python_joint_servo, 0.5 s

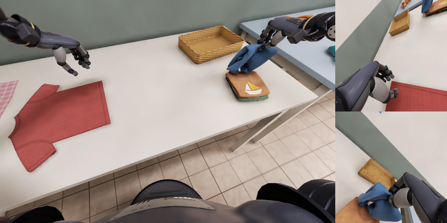R joints 112 82 -103 104 -102 39 -166, 592 -406 185, 40 1 -91, 89 25 39, 0, tips 18 38 125, 18 54 127, 4 49 125, -12 47 122, -28 49 109. L joints 99 66 -83 106 94 -67 7, 538 264 162, 0 0 -100, -82 57 0, 30, tips 15 -24 124, 21 -69 125, 4 -69 125, -13 -69 122, -28 -72 109. Torso joints 558. Base. Head -5 55. Camera 122 -6 458, 57 -5 -82, -9 -100 0
right.servo_j([1.955, 1.426, -1.795, 1.822, -1.774, 0.684, -2.904])
right.gripper.move(0.000)
right.move_thumb(0.018, 0.038, 0.125)
right.move_index(0.018, 0.054, 0.127)
right.move_middle(0.004, 0.049, 0.125)
right.move_ring(-0.012, 0.047, 0.122)
right.move_little(-0.028, 0.049, 0.109)
left.servo_j([1.725, 1.150, -1.453, 1.844, 1.635, -1.162, 0.116])
left.gripper.move(0.030)
left.move_thumb(0.015, -0.024, 0.124)
left.move_index(0.021, -0.069, 0.125)
left.move_middle(0.004, -0.069, 0.125)
left.move_ring(-0.013, -0.069, 0.122)
left.move_little(-0.028, -0.072, 0.109)
torso.move(0.558)
base.move(0.000, 0.000, 0.000)
head.move(-0.086, 0.959)

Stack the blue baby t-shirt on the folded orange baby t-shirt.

right.servo_j([1.949, 1.467, -1.792, 1.873, -1.813, 0.677, -2.877])
right.move_thumb(0.018, 0.060, 0.115)
right.move_index(0.019, 0.037, 0.120)
right.move_middle(0.005, 0.045, 0.123)
left.gripper.move(0.031)
left.move_thumb(0.015, -0.023, 0.124)
left.move_index(0.021, -0.070, 0.125)
base.move(0.000, 0.000, -0.001)
head.move(-0.088, 0.959)
